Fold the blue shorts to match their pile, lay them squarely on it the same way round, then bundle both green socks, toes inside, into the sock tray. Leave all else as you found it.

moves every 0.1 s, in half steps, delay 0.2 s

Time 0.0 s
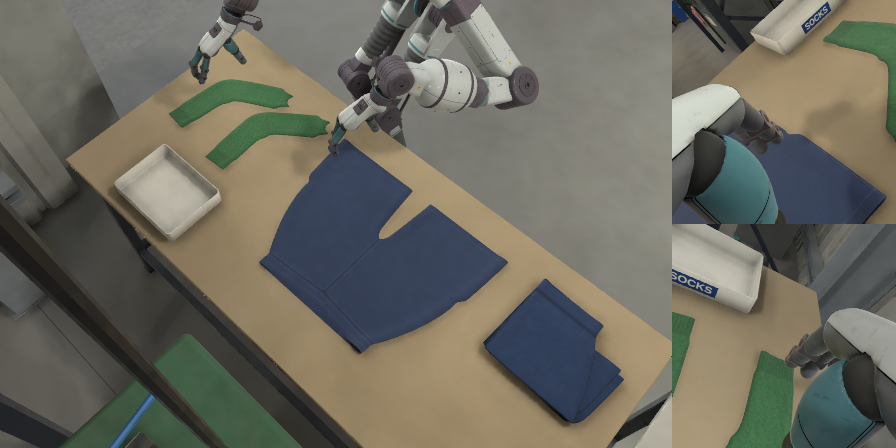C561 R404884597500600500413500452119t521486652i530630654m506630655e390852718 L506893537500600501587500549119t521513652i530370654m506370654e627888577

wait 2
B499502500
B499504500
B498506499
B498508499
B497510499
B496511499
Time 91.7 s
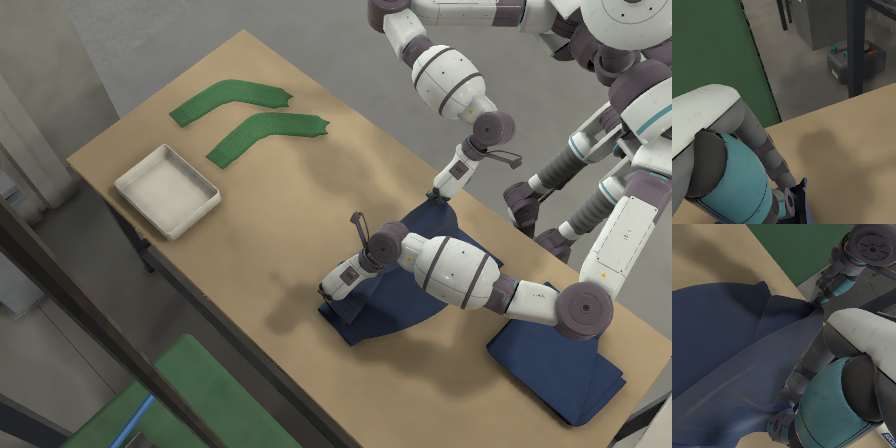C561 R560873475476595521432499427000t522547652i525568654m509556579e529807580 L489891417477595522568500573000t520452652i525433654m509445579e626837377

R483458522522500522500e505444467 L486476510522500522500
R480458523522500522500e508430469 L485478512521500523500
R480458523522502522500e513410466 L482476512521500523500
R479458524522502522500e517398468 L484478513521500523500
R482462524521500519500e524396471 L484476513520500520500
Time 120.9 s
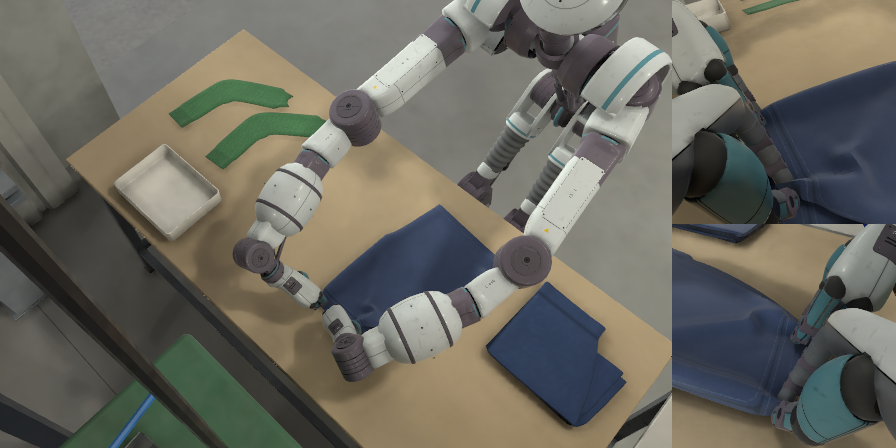C561 R478916422526594522565500424000t522558652i524578654m509556579e506842514 L501916400526594523565500424000t522455651i524428653m509446585e600844410

L502500494503500503500t499505500i498487500m500500503
L502502494503500503500m499500505
L501500496503500503500t500499500
L501502496503500503500t500494500i500501500m500499501
L501502496503500503500t501486498i501512499m500500497
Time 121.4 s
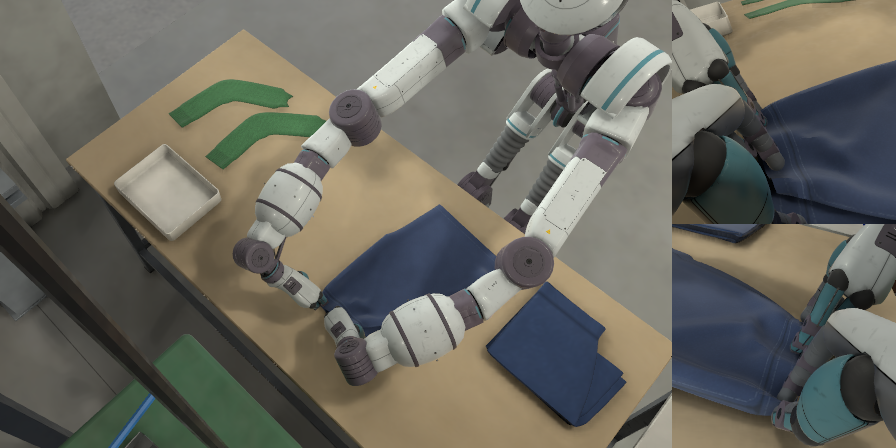C561 R478916422526594522565500424000t522558652i524578654m509556578e506842514 L502915398524594524565503424030t521475653i521403654m508446592e601844409

L501502496503500503500t502477495i503522497m500501496
L501500496505500504500t502475493i504526495m500500496
R500506500 L500500494505500504500t501484496i502515497m500500496
L500502497503500503500t499497500i500502500m500500496
L500502497502500501500t499504503i499496502m500500496
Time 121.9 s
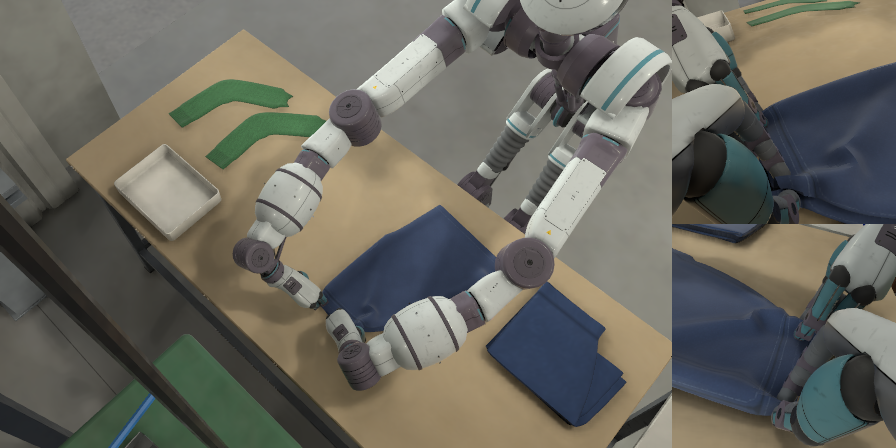C561 R478916422526594522565500424000t522558652i524578654m509556578e506842514 L503915398521594527565507425000t523451648i524426651m508446588e601845409

L501502498502500501500t499506503i499495502m500500496
Lm500500496
Lt499503502m500499497
Lt499502501i499498501m500499499
Lt500502501i500497501m500499502
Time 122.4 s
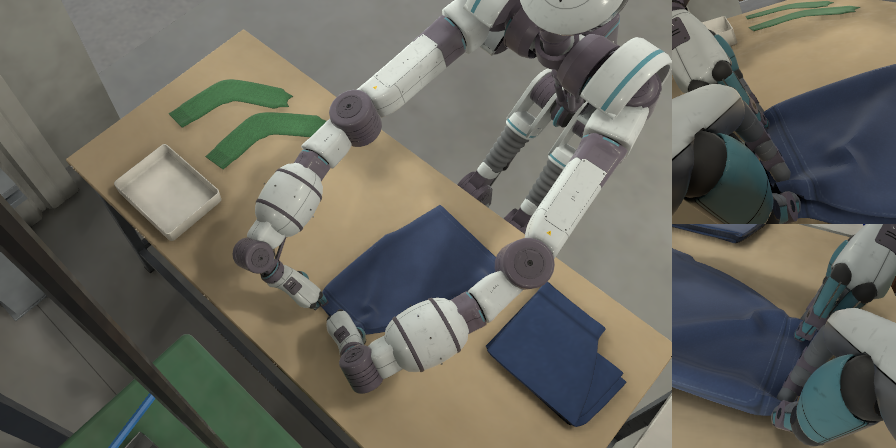C561 R478916422526594522565500424000t522558652i524578654m509556578e507842514 L503915397520594529565509425001t522455651i523421653m509446582e602845409

Lm500500504
Lt500502501m500500505
L500504500m500500505
L499506502m500500504
L500508503i499499500m500500503
L502508501m500500502
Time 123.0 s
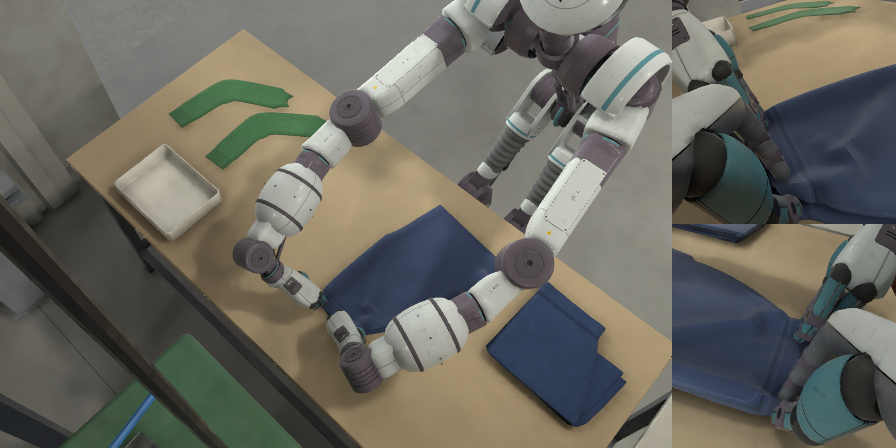C561 R478916422526594522565500424000t522558652i524578654m509556578e507842514 L503915397520594529565509425006t522458653i523418654m509445586e602845409

L502510501m500500502
L500508500t500501500
L500508500
hold
Lm500500501
L502510501
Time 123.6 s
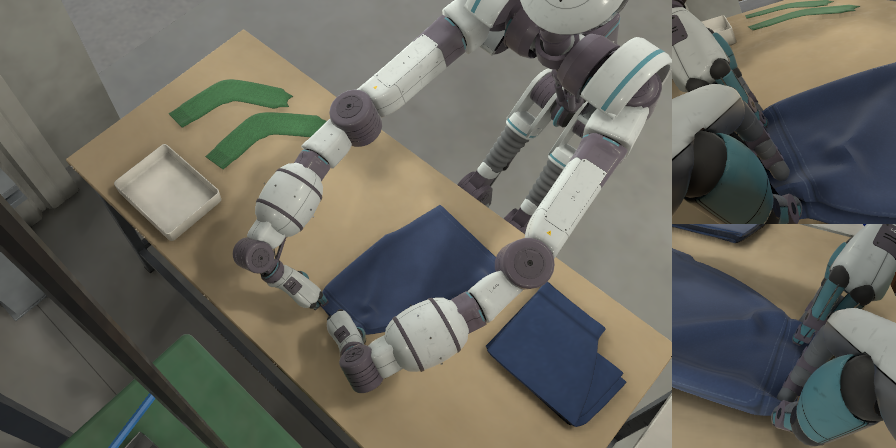C561 R478916422526594522565500424000t522558652i524578654m509556578e507842514 L503916398520594528565509425005t522458653i523418654m509446590e602846409

hold
L500508500
hold
L500510500
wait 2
L497502500
L499500502
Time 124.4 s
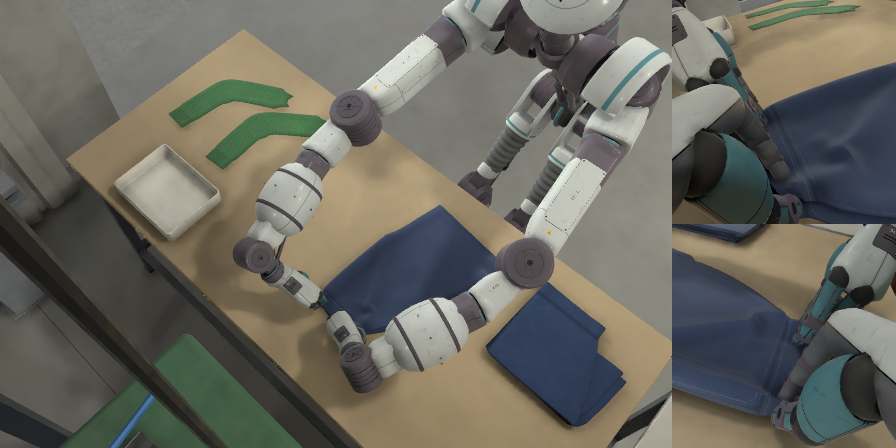C561 R478916422526594522565500424000t522558652i524578654m509556578e507842514 L503916398520594528565509425005t522457653i523418654m509446591e602846409

L496496502t499505501i499497501
L496490502503500500500t499512501i499494501m500500501
L493486502t500516500i499492500m500500502
L494490500t500513500
hold
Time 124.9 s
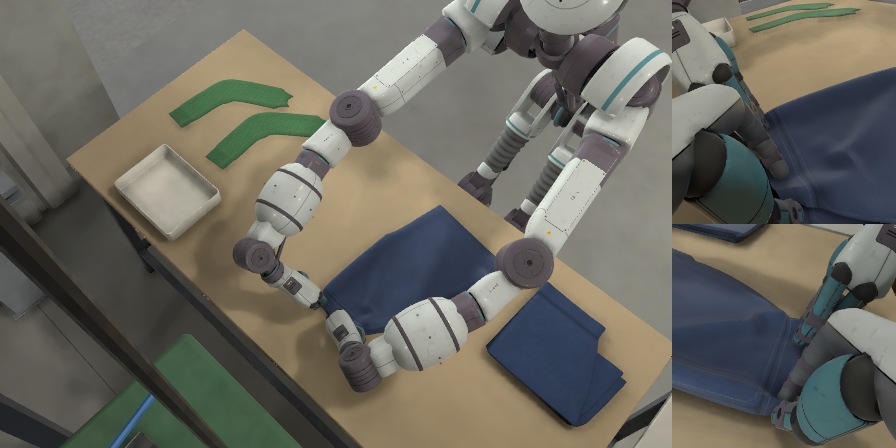C561 R478916422526594522565500424000t522558652i524578654m509556578e507842514 L502914398520593529565510425015t521465654i522414655m509446592e601845409

hold
L500500500
hold
hold
hold
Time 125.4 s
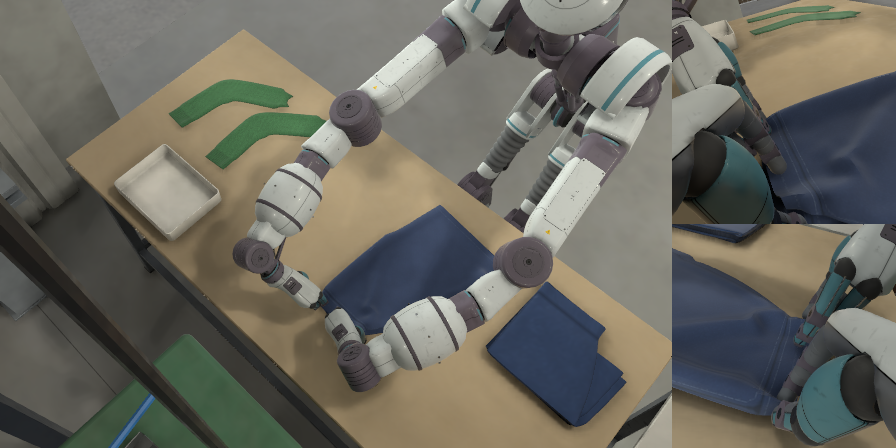C561 R478916422526594522565500424000t522558652i524578654m509556578e507842514 L502913398520593530565510425027t521475653i522409654m509446593e601845410

hold
L496504502
L493506505
L490508505
L492508503
L495506503
hold
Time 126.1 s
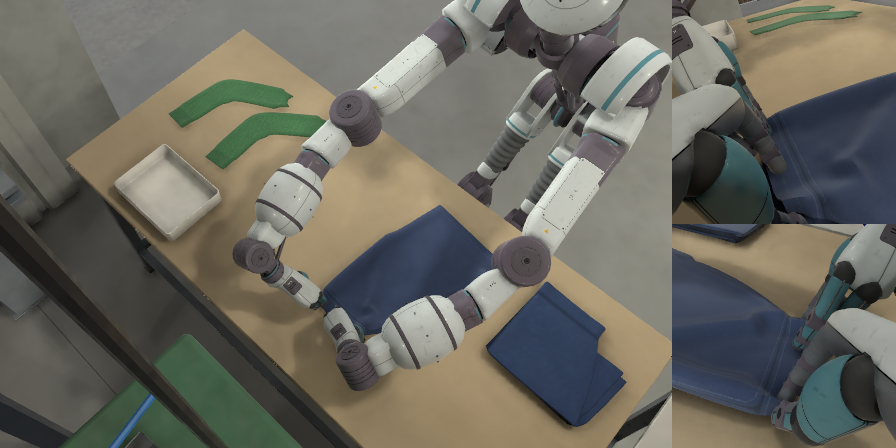C561 R478916422526594522565500424000t522558652i524578654m509556578e507842514 L501914399520593530565510425027t521475653i522409654m509446593e599845411

hold
hold
L500502500
L500506500
L502508501
L500508503
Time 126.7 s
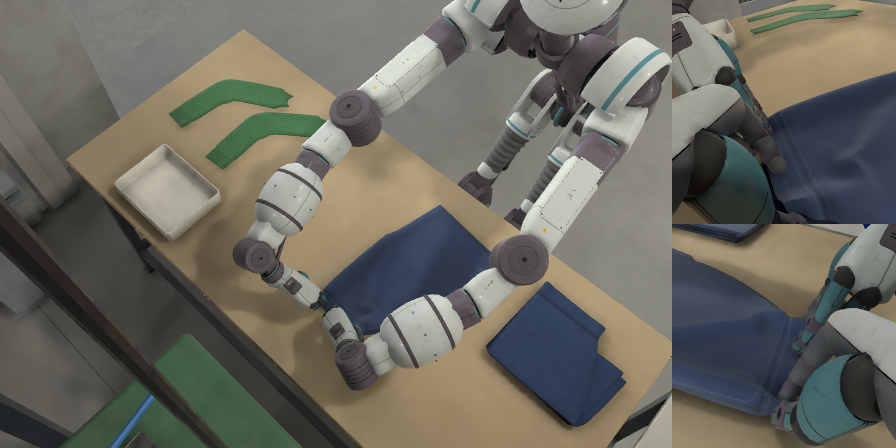C561 R478916422526594522565500424000t522558652i524578654m509556578e507842514 L500915400520593530565510425027t521475653i522409654m509446593e599845411

L500508503
L500510503
L502510501500500500500
hold
hold
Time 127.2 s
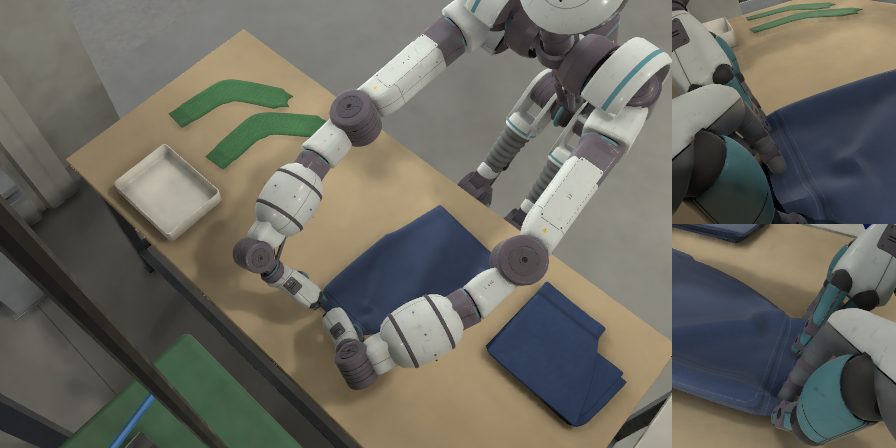C561 R478916422526594522565500424000t522558652i524578654m509556578e507842514 L500916400520594529565509425027t521475653i522409654m509446593e599846412

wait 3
L500508500
Li500499501
hold
Li500499500
hold
Lt500498500i500502500
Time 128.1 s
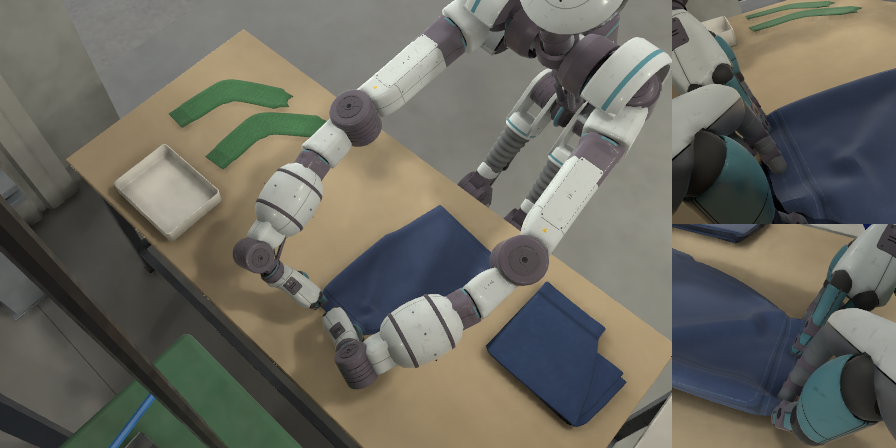C561 R478916422526594522565500424000t522558652i524578654m509556578e507842514 L500916400520594529565509425028t522475653i522408655m509446593e599846411

L500508503t500497500i500505500
L499508504t500489498i501513498m500500497
Lt501479496i503521495m500501496
L497508503t501472493i504527492m500501496
Lt501480495i503518495m500500496
L499506502m500500496
L502506501t500495499i501507499m500500496
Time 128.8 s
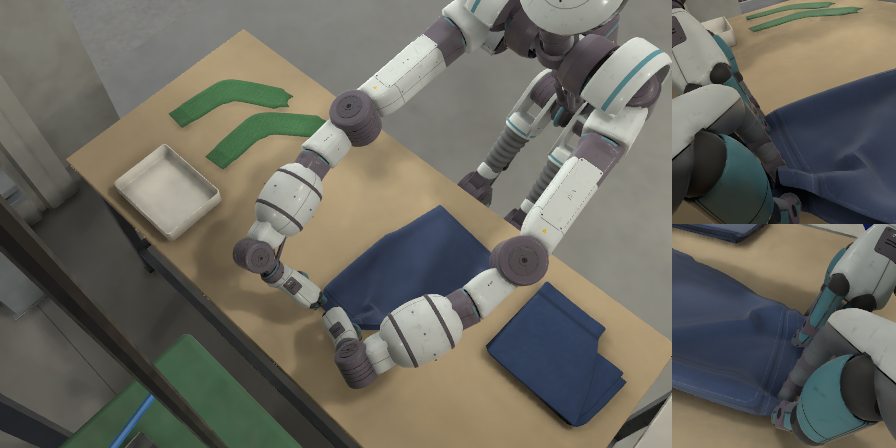C561 R478916422526594522565500424000t522558652i524578654m509556578e507842514 L500916401520593529565510425000t523454650i525428651m509447589e599846412

L500508503t500496499i501506499m500500496
Lt499498500i500503500m500500496
L499508502t499498500m500500496
L499508502t499500501i500501501m500499497
L497510503t500494499i501505499
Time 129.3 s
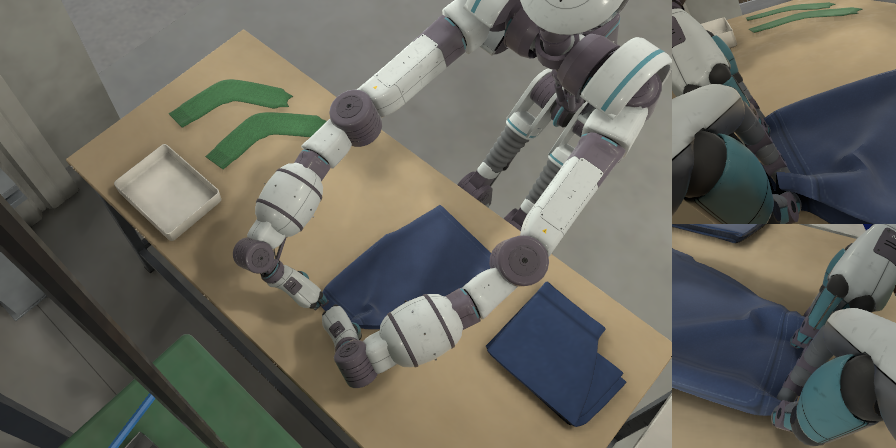C561 R478916422526594522565500424000t522558652i524578654m509556578e507842514 L500916401520593529565510425000t523456651i525429652m509446582e599846412

Lt500492498i501507498m500498498
L497510503t501486496i502512496m500499499
L497508503
L497508503t502478492i504520492
L497510503t503471488i505526488
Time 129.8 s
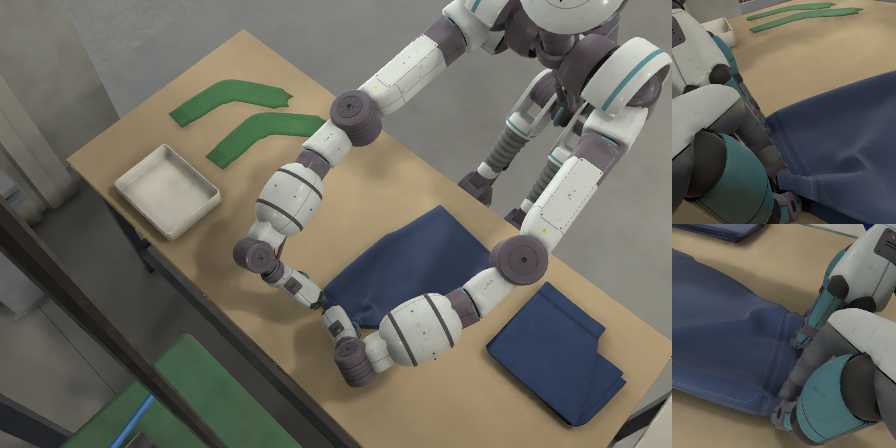C561 R478916422526594522565500424000t522558652i524578654m509556578e507842514 L500916402520593529565510425000t523455651i525431653m509444579e599846412

Li504527487
L499508504t502471487i504528487
Lt502470487
hold
Lt503469487i506529486
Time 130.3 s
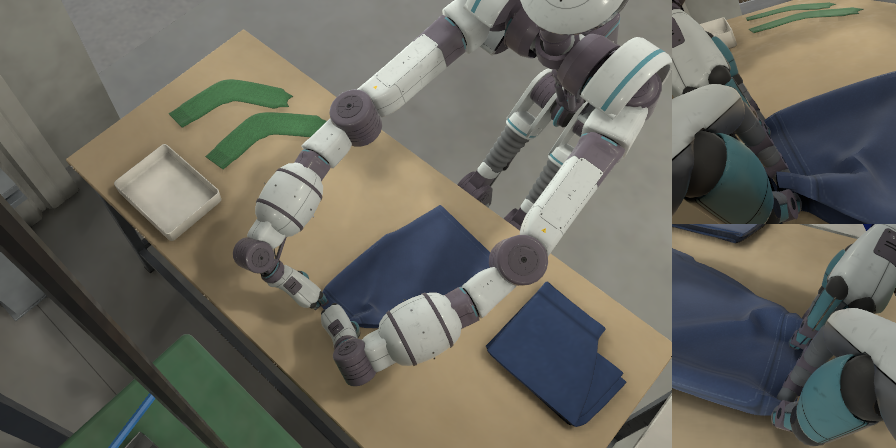C561 R478916422526594522565500424000t522558652i524578654m509556578e507842514 L499916402520593529565510425000t523455652i525431653m509444579e599847412

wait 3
L497508500t503468487
hold
L499510502t503468486
Li506531485
hold
hold
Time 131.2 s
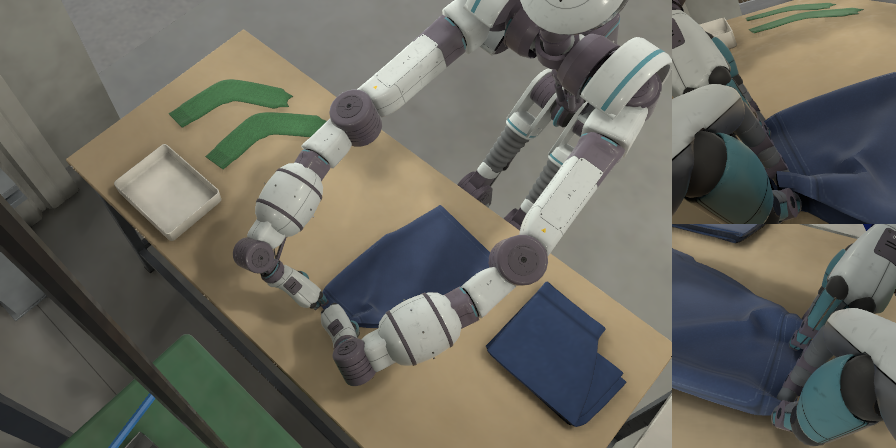C561 R478916422526594522565500424000t522558652i524578654m509556578e507842514 L499916402520593529565510425000t523454652i525431653m509444579e598846412

R500502503499500502500 L500506503499500502500t503468486
R503498505497500503500 L505502504496500505500
R506490508493500505500 L508494507493500508500t503467486
R511482509491500508500 L511486509492498509500
R514474515487502510500 L515476513491498511500
R518468516485502511500 L518470516488498514500t503467485i506532484
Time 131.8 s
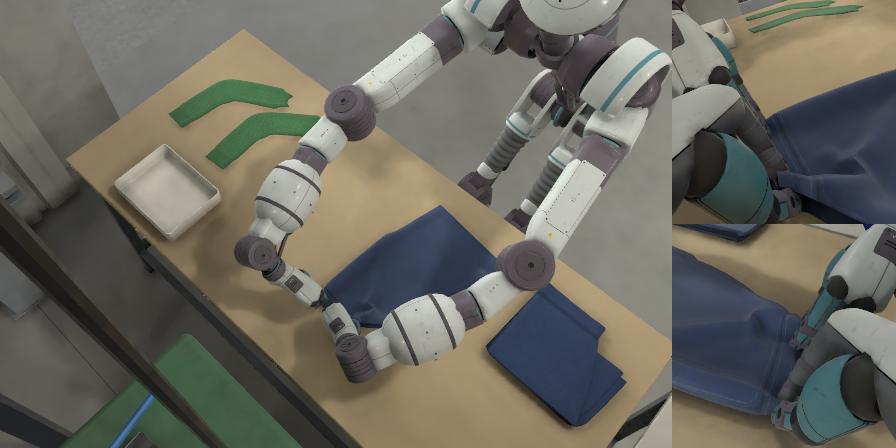C561 R479916422524595520566499424000t522558652i524578654m509556578e502843520 L500916403517595527565510425000t523454652i525431654m509444579e604848408

R520466520482500511500 L521466518486498517500
R524464521481500513500 L524464521486498519500
R524464524480502514500e464490593 L527462521486498519500e584490461
R526464525480502517500 L527462521486498519500
R526464525482500518500 L526464522485498521500
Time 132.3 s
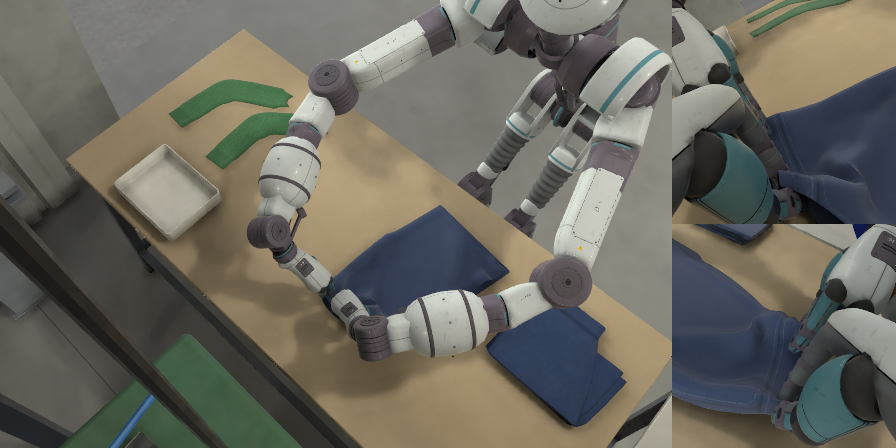C561 R483908426513599507565497424000t522558652i524578654m509556578e491842543 L504909407505599516565509425000t523454652i525431654m509444579e623848398

R529468525483500517500 L527468523485498521500
R527466523483500517500 L527468523483498520500
R527468523483502517500 L529468522484498518500
R527468523483502517500 L529470525486498519500
R529472525484500518500e489480559 L527470523486498519500e560486486
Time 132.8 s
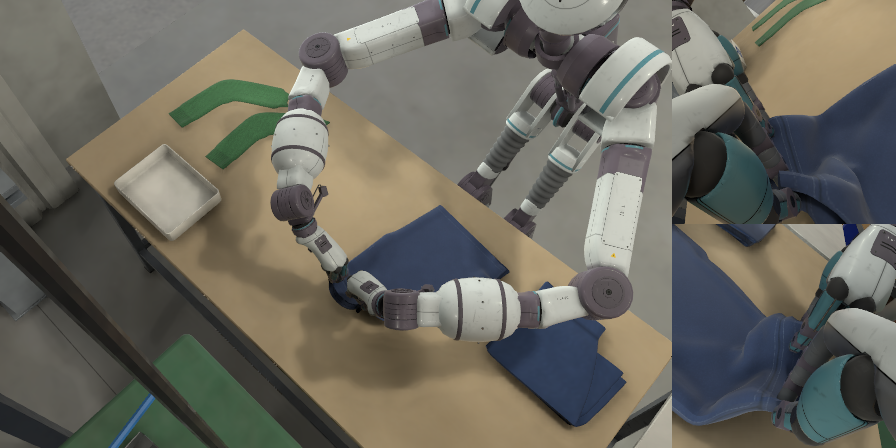C561 R489899431497600491565496424000t522558652i524578654m509556578e485839563 L510899412487599501565509425000t523454652i525431654m509444579e643845390

R527474523486500517500 L526472522486498517500e553484488
R524476521485500514500 L523476520487498515500e545486491
R518482516488500511500 L520484517491500513500
R515488513491500511500 L515488513492500512500
R511492509493500508500 L511490509493500508500
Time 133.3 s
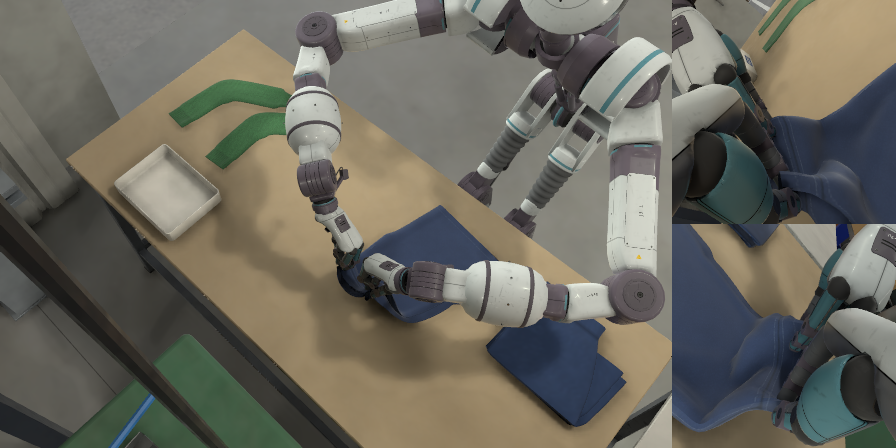C561 R495891436481596478565495424000t522558652i524578654m509556578e483834578 L516892417472595487565509425000t523454652i525431654m509444579e657842387

R509492508496500505500 L508492507496500505500
L503494505
hold
R500502500500500500500
hold
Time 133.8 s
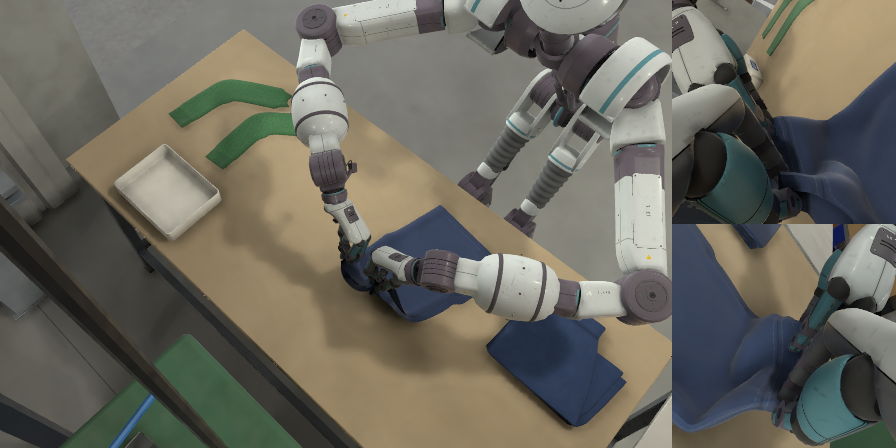C561 R498889439475593473565495425000t522558652i524578654m509556578e483833583 L518889419466592483565510425000t523454652i525431654m509444579e662841386

R500500500
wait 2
R498500499 L498500499
R497500497 L497500497 B499500500
R495500496 L495500496 B497500500
R495500496 L495500496 B496500500
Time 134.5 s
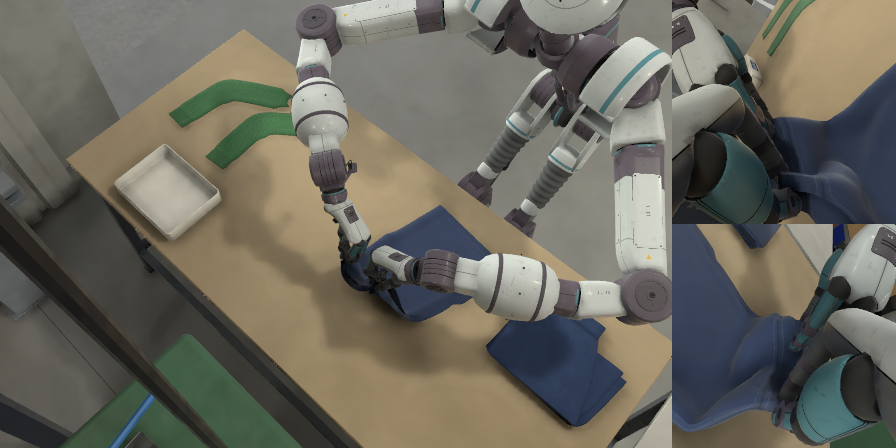C561 R497889438475593473565495425000t522558652i524578654m509556578e483833583 L518889419466593483565510425000t523454652i525431654m509444579e662841386

R494500495 L494500495499500502500 B495500500
R492500493 L492498493 B494500500
R489500491 L491500492 B493500500
R488500490 L489500491 B492500500
R486500488 L486500488 B491500500
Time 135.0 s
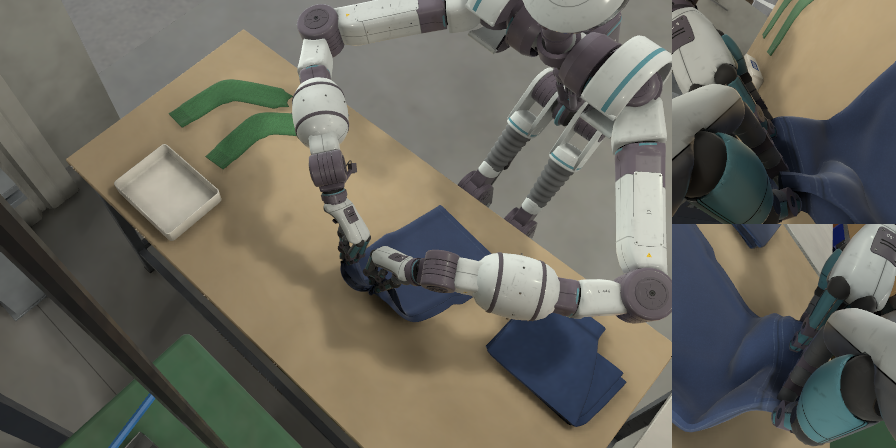C561 R497889438475593473565495425000t522558652i524578654m509556578e484834583 L518889419466592482565510425000t523454652i525431654m509444579e662842388

R486500488 L485500487 B490500500
R485498487 L485498487 B490500500
R482498484 L485500484 B489500500
R480500483 L482500484 B488500500
R480500483 L480502483 B486500500
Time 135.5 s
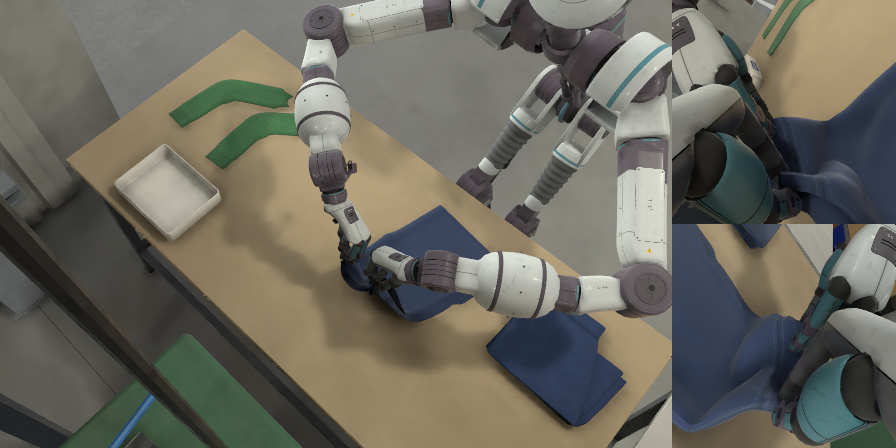C561 R498889438475593473566495425000t522558652i524578654m509556578e488834583 L518889419466592483565510425000t523454652i525431654m509444579e663842391

R480500483e499496483 L479500482e479494500 B486500500
R479498482 L479498482 B485500500
R477498480 L477498480 B485500500
R476500479 L476500479 B484500500
R476500479 L476500479 B484500500
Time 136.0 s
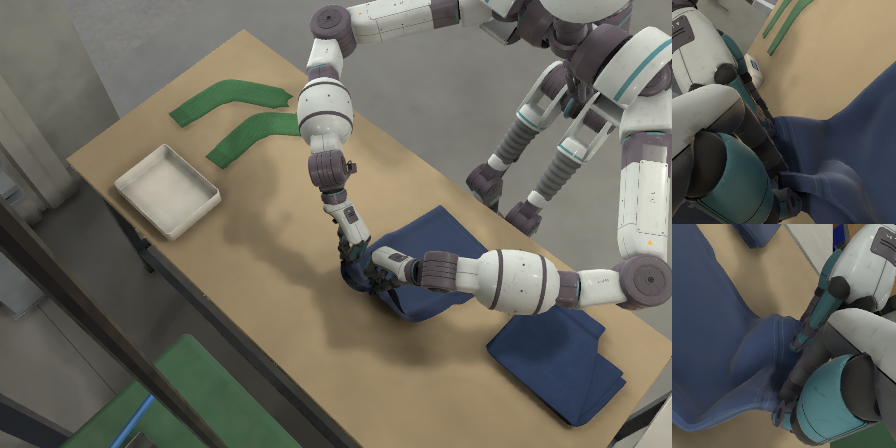C561 R497889438475593473566495425000t522558652i524578654m509556578e493834583 L518889419466592482565510425000t523454652i525431654m509444579e663842396

R474502478 L476500479 B483500500
R474500478499502502500 L474498478 B483500500
R474500478 L474498478 B482500500
R474498478e502496476 L474498475 B482500500
R473500477e502494470 L473500477 B482500500
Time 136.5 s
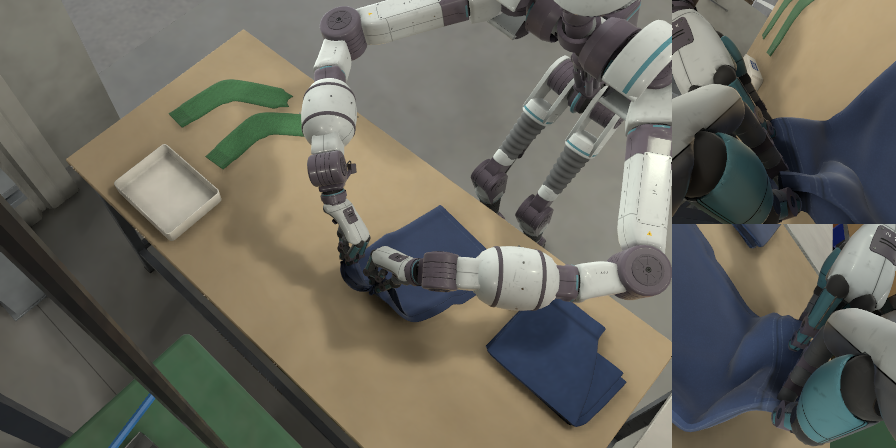C561 R497889438475593473565495424000t522558652i524578654m509556578e500835582 L518889419466592483565510424000t523454652i525431654m509444579e663842403

R473498476 L473498476 B482500499
R473500477 L473502477 B482500499
R471498475 L473500477 B481500500
R471498475 L473500477e471492506 B481500500
R474500478 L474500478 B482500500
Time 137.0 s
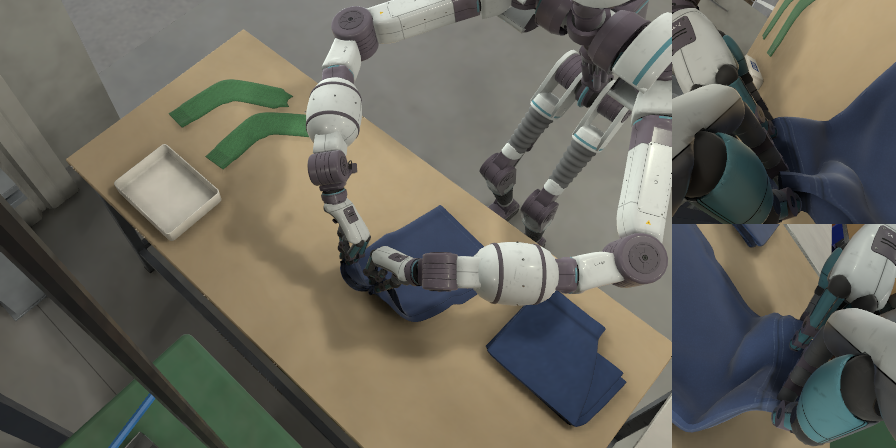C561 R497889439475593472565495424000t522558652i524578654m509556578e508835582 L518889419465592483565510424000t523454652i525431654m509444579e663843411

R474498478 L474498478 B482500500
R473502477 L473500477 B482500500
R473502477 L473500477 B483500500
R474498478 L474498478 B483500500
R474498478 L476500479 B483500500
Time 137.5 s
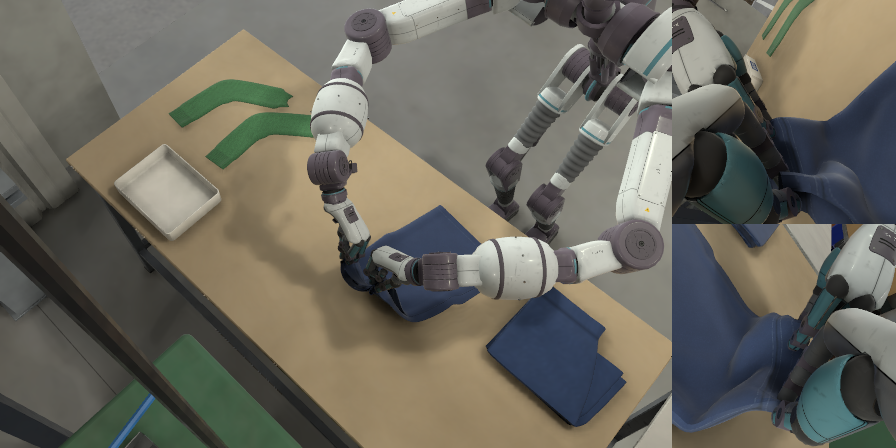C561 R497889439475593472565495424000t522558652i524578654m509556578e517836580 L518890419466592483565510424000t523454652i525431654m509444579e662842419

R476500479e506492466 L477500480 B484500500
R477498480 L477500480 B485500500
R477498480 L477500480 B485500500
R479504482 L479502482 B485500500
R480500483 L480498483 B486500500
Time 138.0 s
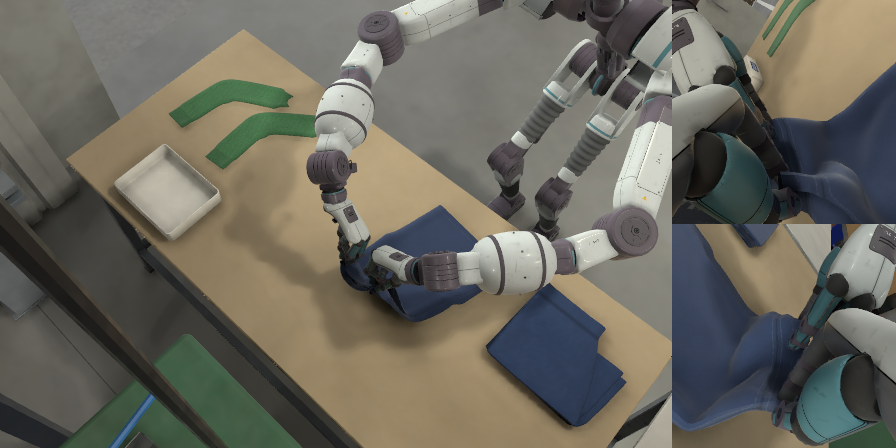C561 R497888439475593472565495424000t522558652i524578654m509556578e526835577 L518889419465592483565510424000t523454652i525431654m509444579e661842427

R483498483 L483498483498498499500 B487500500
R482498484 L482498484 B488500500
R483502486 L483500486 B489500500
R482502487 L483500486e478490507 B490500500
R485500487 L486502488e479488506 B491500500
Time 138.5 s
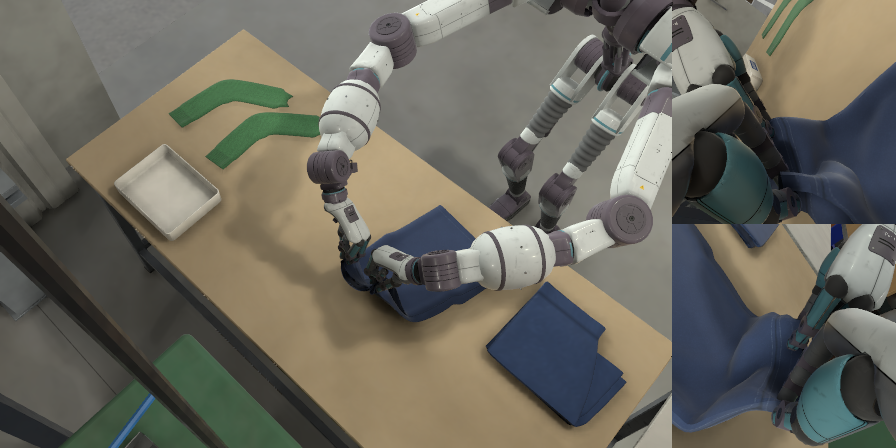C561 R498889439475593472565495424000t522558652i524578654m509556578e534835574 L518889420466592482565509425000t523454652i525431654m509444579e659841435

R488500487 L488500490 B492500500
R488498490 L489498491 B493500500
R491500492 L491500492 B493500500
R491500495 L492502493 B494500500
R494498495 L494500495 B496500500
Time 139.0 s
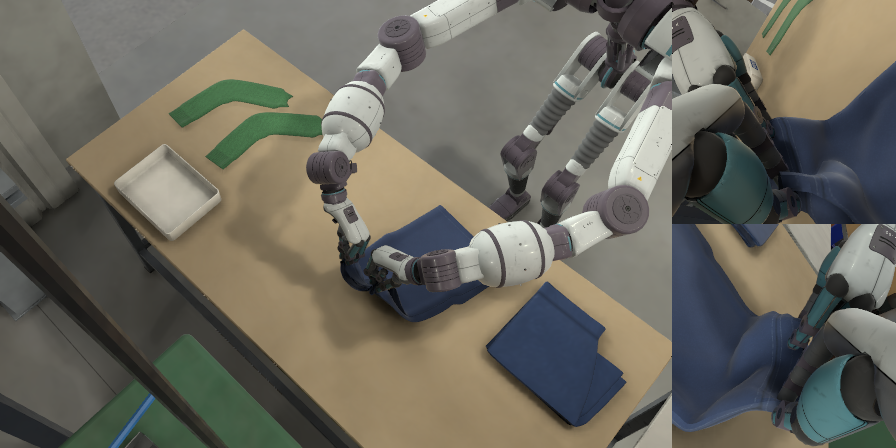C561 R497889439475593472565495424000t522558652i524578654m509556578e540834571 L518889419466592482565509425000t523454652i525431654m509444579e657839440

R495498496 L495498496 B497500500
L495500496
hold
hold
R498500499
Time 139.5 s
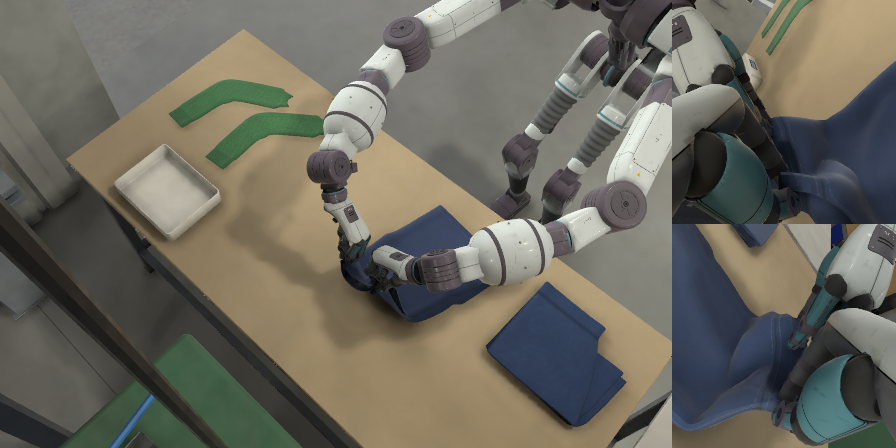C561 R497889439475593472565495424000t522558652i524578654m509556578e542834570 L518889419466592482565509425000t523454652i525431654m509444579e657838442

hold
hold
hold
hold
R503498503499500502500 L502498501499500502500
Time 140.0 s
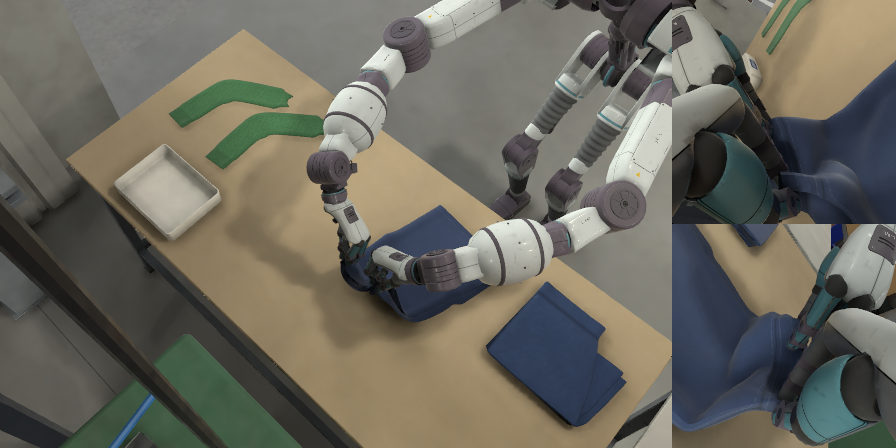C561 R497889439475593472565495424000t522558652i524578654m509556578e542833570 L518889419466592482565509425000t523454652i525431654m509444579e657838442

R505496504497500503500 L505496504497500503500
R508494507495500506500 L509492505495500506500
R511490509493500508500 L512488508493500508500
R515488513491500511500 L515486510491498511500
R520484514488500511500 L518484516490498512500
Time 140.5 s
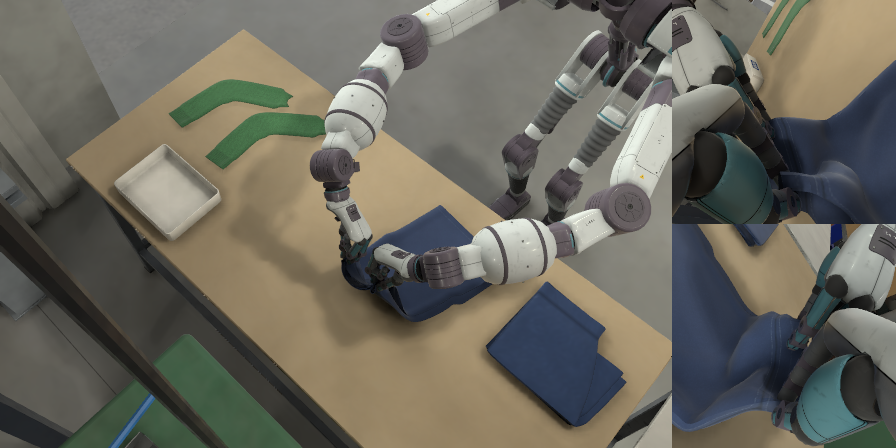C561 R498888439472591470565495424000t522558652i524578654m509556578e541834573 L519888420463591479565509425000t523454652i525431654m509444579e659839441

R523482520487500512500 L524480518488498514500
R526478522487500515500 L527476521487500515500
R529476525486502517500 L529474522486500517500
R532476525484502515500e481494568 L530474523487500518500e565500477
R533476526484500515500 L530474526487498518500
